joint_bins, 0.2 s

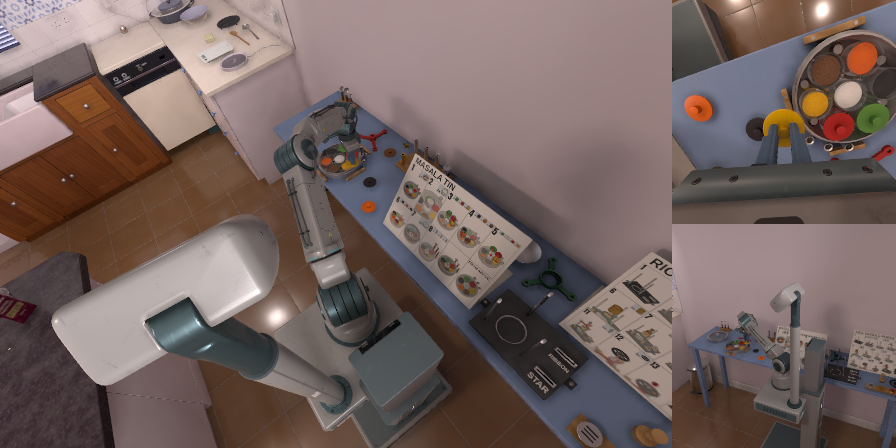R joints 14 56 -41 70 36 67 46, 575 -369 110, -1 1 -100, 98 -22 -1, 14. Torso joints 531. Base. Camera -227 55 993, 54 -19 -82, -55 -82 -18

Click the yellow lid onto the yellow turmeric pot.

133 146 133 98 129 136 137 15 128 128 128 128
